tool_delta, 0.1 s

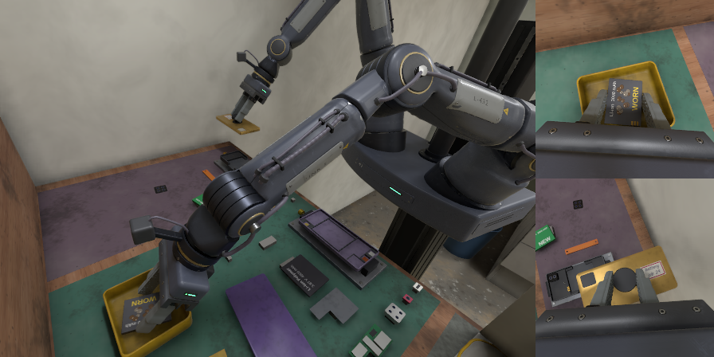R -70 283 777, -51 83 -22, -40 0 92, 32. L -153 398 223, -58 79 -21, -34 0 94, 52. Base. Camera 423, 5 55 83, 100 -9 0

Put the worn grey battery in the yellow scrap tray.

R500500500500500500468 L498500503500500500515
